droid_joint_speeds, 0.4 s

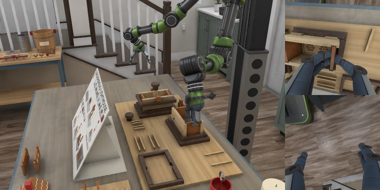R joints 18 38 40 -13 -115 -19, 568 -399 -15, 0 0 -100, 100 0 0, 126, tips 0 -75 146, 12 74 147, -12 74 147. L joints 56 22 86 -23 -85 -136, 362 685 98, 3 -13 -99, -22 97 -14, 1, tips 0 10 144, 12 -8 146, -12 -8 146. Torso joints 813. Base. Camera 565 1639 699, 0 -90 -44, -100 2 -4

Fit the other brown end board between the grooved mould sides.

[0.00, 0.00, 0.00, 0.00, 0.00, 0.00, 0.00, 0.000, 0.000, 0.000, 0.000, 0.000, 0.000, 0.000, 0.000, 0.000, 0.00, 0.01, 0.02, 0.00, -0.02, -0.01, 0.96, 0.000, 0.072, 0.039, 0.000, -0.063, 0.033, 0.000, -0.063, 0.032, 0.000, 0.000, 0.000, 0.000]
